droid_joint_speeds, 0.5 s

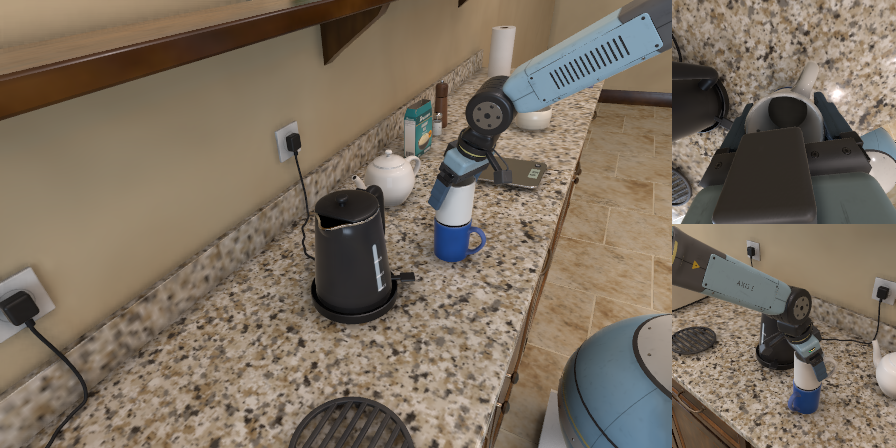R joints 106 8 9 117 -10 35 22, 67 -569 1065, -12 -34 -93, -93 37 -1, 81. Camera 836 -325 1514, -68 -49 -54, -53 84 -9

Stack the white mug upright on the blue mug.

[-0.01, 0.01, -0.01, 0.02, -0.01, -0.04, 0.01, 0.24]
